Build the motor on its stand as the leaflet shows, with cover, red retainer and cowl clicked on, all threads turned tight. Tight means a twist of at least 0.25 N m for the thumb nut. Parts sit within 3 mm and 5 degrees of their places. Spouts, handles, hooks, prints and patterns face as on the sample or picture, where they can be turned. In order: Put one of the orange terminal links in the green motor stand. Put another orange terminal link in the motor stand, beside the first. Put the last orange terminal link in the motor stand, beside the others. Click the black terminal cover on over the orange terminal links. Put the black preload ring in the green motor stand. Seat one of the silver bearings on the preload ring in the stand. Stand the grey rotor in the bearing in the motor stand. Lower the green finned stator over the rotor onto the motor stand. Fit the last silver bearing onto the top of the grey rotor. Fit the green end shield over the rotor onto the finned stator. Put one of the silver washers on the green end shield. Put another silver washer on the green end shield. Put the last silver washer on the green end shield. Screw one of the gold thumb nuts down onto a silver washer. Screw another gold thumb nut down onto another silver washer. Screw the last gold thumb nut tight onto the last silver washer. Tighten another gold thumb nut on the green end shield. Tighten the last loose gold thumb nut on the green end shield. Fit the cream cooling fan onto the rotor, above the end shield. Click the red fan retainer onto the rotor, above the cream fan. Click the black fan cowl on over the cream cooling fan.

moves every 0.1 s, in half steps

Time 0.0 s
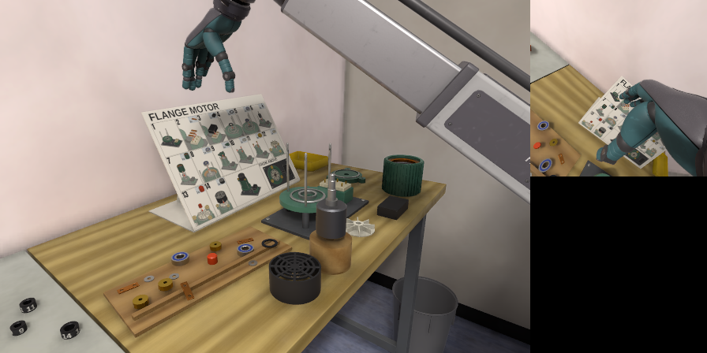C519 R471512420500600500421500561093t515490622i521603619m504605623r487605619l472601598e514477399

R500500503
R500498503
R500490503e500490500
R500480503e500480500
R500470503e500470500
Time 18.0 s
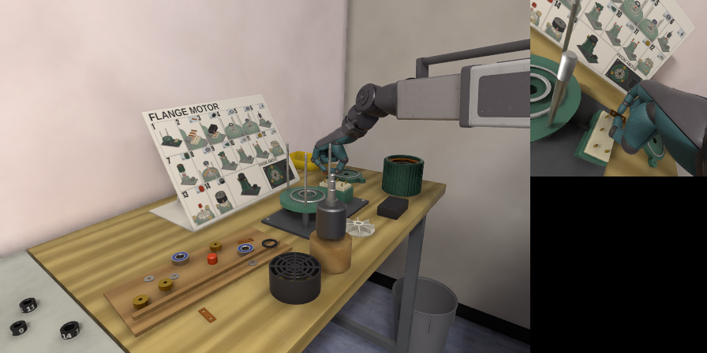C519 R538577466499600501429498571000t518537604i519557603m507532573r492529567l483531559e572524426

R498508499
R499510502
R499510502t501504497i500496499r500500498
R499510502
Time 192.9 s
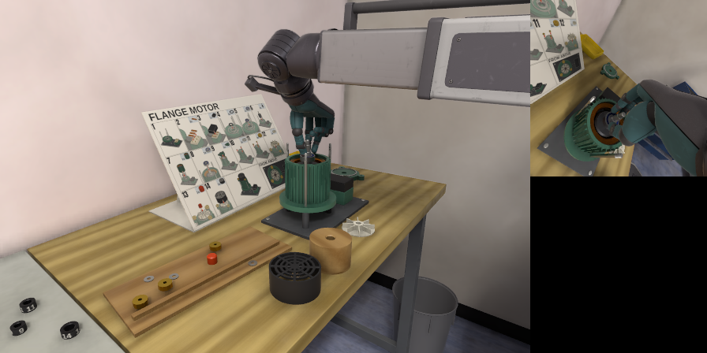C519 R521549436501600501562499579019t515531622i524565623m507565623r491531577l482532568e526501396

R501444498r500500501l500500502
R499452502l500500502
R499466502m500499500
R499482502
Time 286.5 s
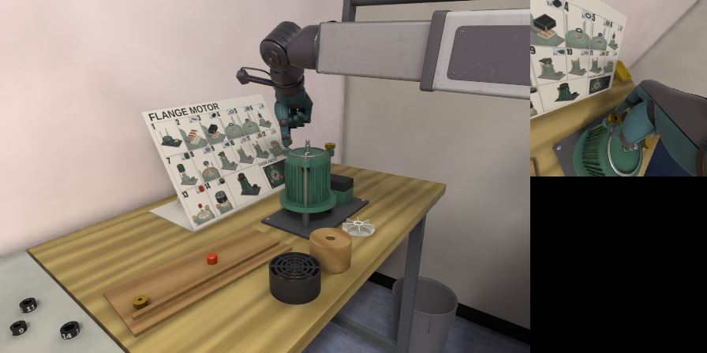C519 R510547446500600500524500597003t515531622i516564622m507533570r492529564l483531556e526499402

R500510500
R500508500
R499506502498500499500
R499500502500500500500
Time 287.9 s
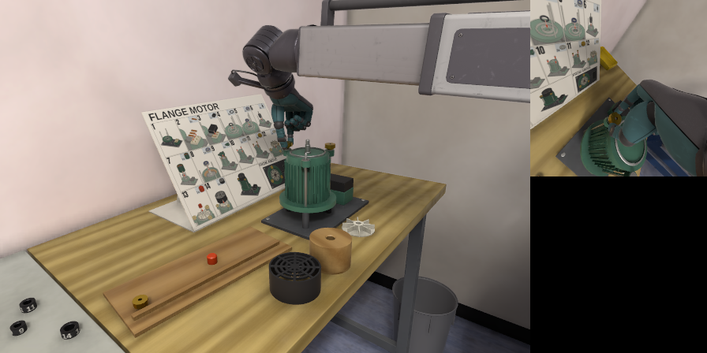C519 R510548446500600500560500580003t515531622i516564622m507533570r492529564l483531556e518500405

R499502502501600498500t503509497i501491498r500500499l500500501
R496500499498566499500t500503499i500497500l500500501
R491498496497526500500t499500500i500501500r499500500l501500500
R488498493496504502500t500499500r499500500l501500500
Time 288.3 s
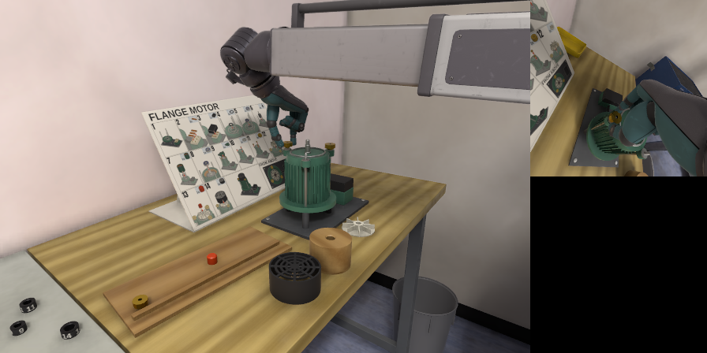C519 R509548445499600500586501551004t514531622i515569623m507533570r492529564l483531556e507499413

R488496493498500503500t500498500i500498500r500500499
R491498496t500497500i500497499r500500499
hold
R495500496i501493499
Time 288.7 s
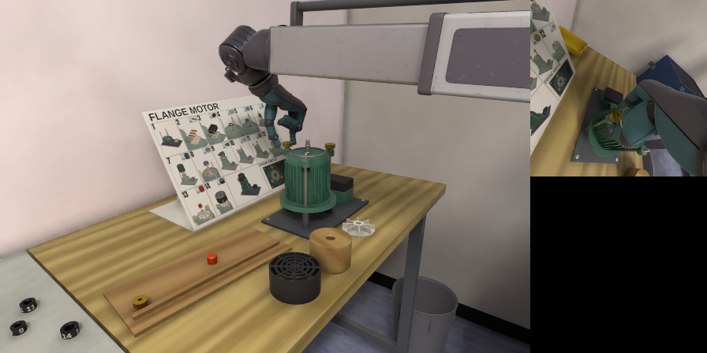C519 R508547445498600499586502551009t514529622i515573623m507533570r492529564l483531556e507499412

Ri501492499
Ri501489498
R499500494i501488498
R500500490i501486498
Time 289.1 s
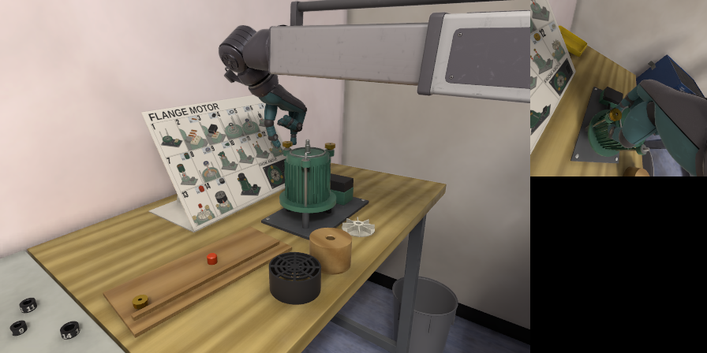C519 R508547444498600499586502551010t514528622i516574623m507533570r492529564l483531556e507499412

R501500486i501485498
R500500487i501484497
R497500488i502483497
R494500488i502483497
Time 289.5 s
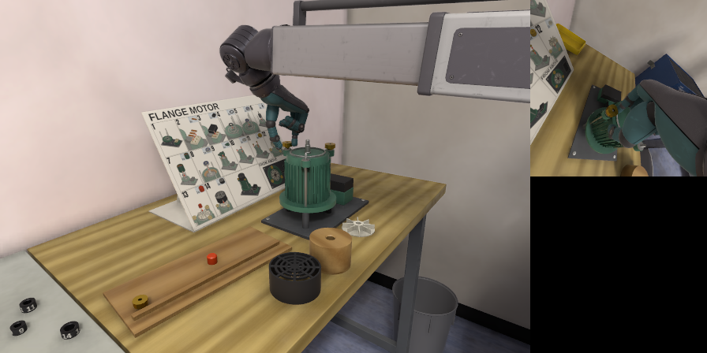C519 R509547442498600499586502551008t514528622i515570622m507532570r492529564l483531556e507499410

R491500488
R487500490i502485497
R484500495i502488498
R486500499i501500500m500500501r500500501l500500501
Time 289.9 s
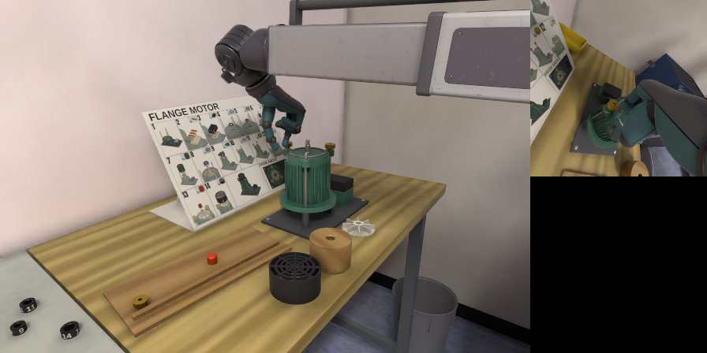C519 R506547440498600499586502551001t514528622i517555620m507532570r492529564l483531556e506499408

R489500502t501497500i499511502m500501508r500500504l500499505
R490500503i498512502m500501506r500502509l500500509
R489500504i498509502m500502510l500500506
R490500507i499508502m500502507r499501506
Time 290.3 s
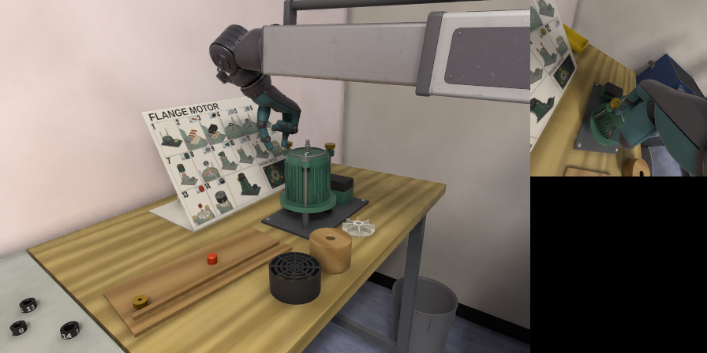C519 R504547439498600499586502551009t515526622i515565622m507534579r492530573l482531564e503499408

R492500511i499507501m499502507r499501503l500501502
R495500514i500507501m499501503l500501505
R496500515i500508500m500500502
R498500516
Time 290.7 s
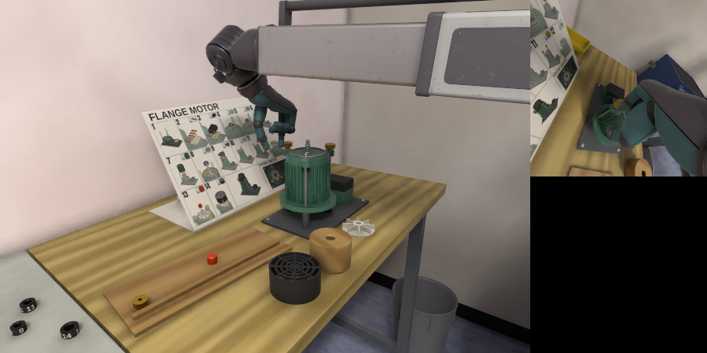C519 R502547441498600499586502551010t515525622i516566623m506535584r491531576l482531567e502498410

R498500516i499509500
R500502517i499510500
R502502517
R505500516i499511500
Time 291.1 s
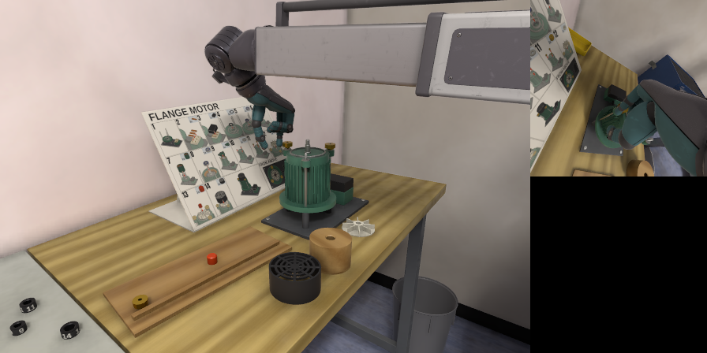C519 R501547444498600499586502551010t515525622i515565623m507535584r491531576l482531568e501499412

R508500516i499512500
R512500514i499513500
R514500511i499514500
R517500508
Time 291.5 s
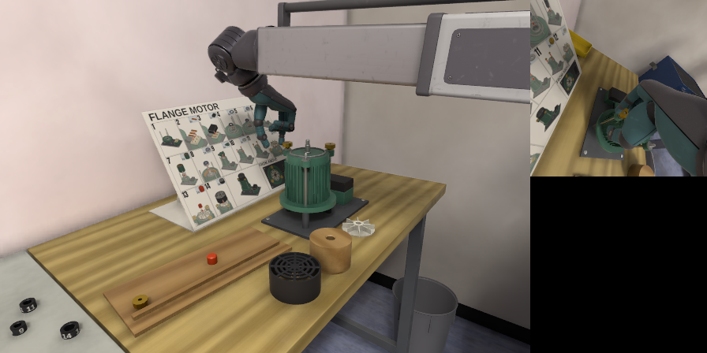C519 R503547446498600499586502552012t515525622i516570623m507535584r491531576l482531568e502498414

R516500505i498512500
R516500499i498508500
R515500496i498503500
R512500497i500494500
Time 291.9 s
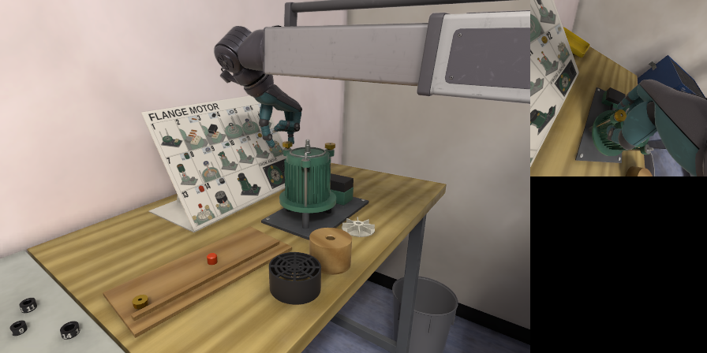C519 R506548446498600499586502552017t515525622i514579623m507535584r491531576l482531568e504499414

R509500494i501491500
R508500493i501491500r500499500
R507500490i501491500
R506500489i500491499
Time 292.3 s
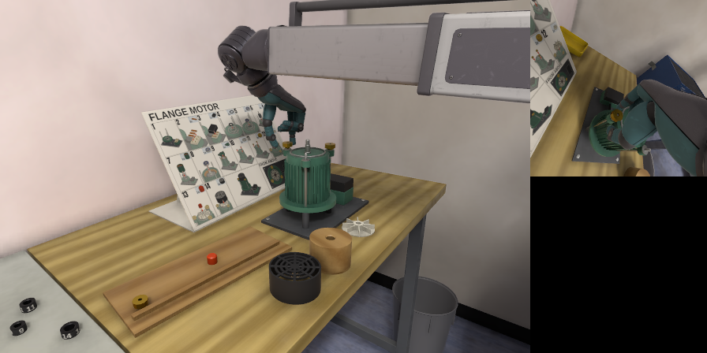C519 R508547445498600499586502552015t515525622i516575623m507535584r491531577l482531568e506499413

R504500488i500490499r500500499
R502500487i500490499
R501500486i500489499
R498500486i501489499
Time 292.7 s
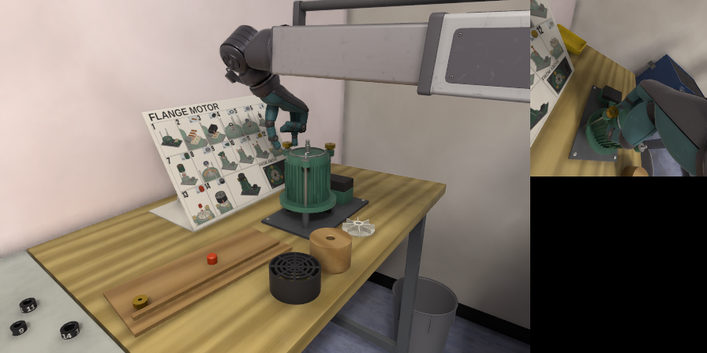C519 R509547442498600499586502551013t515525622i514572623m507535584r491531577l482531568e507499410

R495500486i501489499
R491500488i501489499
R489500492
R486502495
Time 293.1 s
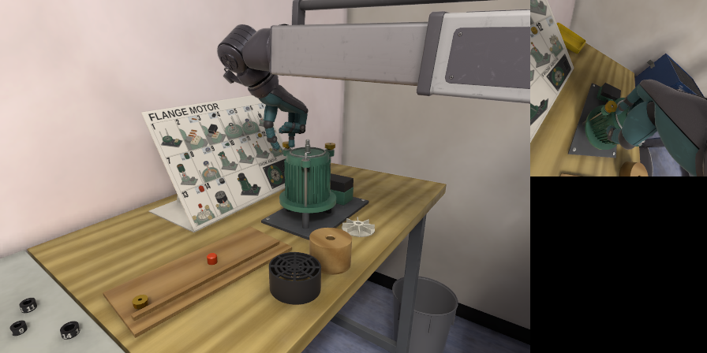C519 R508547440498600499586502551010t515525622i515565623m507535584r491531577l482531568e507499408

R484502498i501494499
R484502501i501497499
R486500505i500501500m500501501l500501501
R488500506i499507501r500500501l500501502
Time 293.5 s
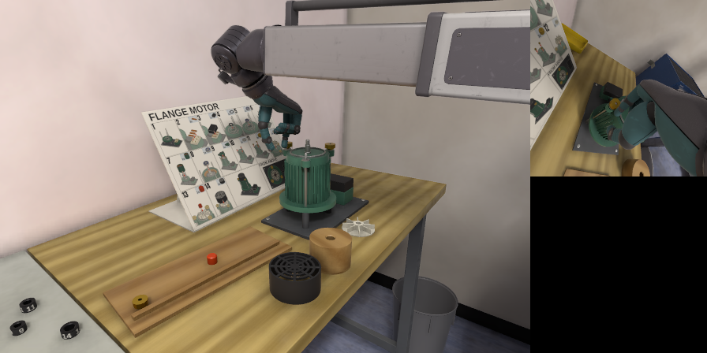C519 R505548440498600499586502551008t515525622i516562622m507535585r491531577l482532568e504499408

R490500507i499508501m500501502
R490500510i499508501
R493500512i499508501
R495500514i499509501
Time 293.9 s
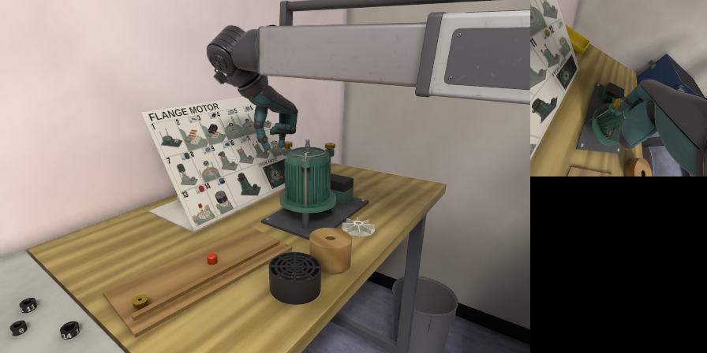C519 R503548441498600499586502551010t515526622i515565623m507536586r491531578l482532569e502499409

R496500515i499510501
R498500516
R501500516i500510500
R502500517i500511500
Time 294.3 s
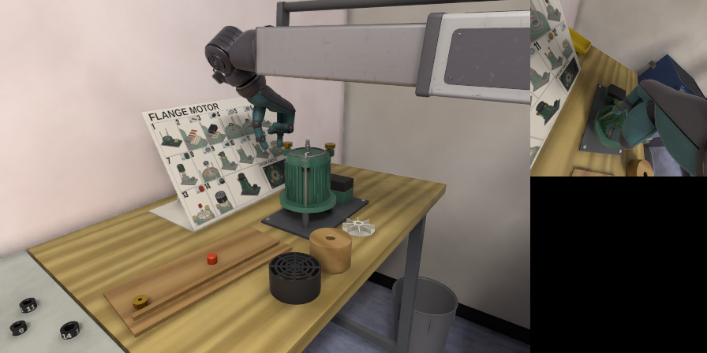C519 R502548443498600499586502551010t515525622i515565623m507536586r491531578l482532569e501499411

R505500516i500512500
R510500517i499513500
R512502514i499514500
R513502512i498515501
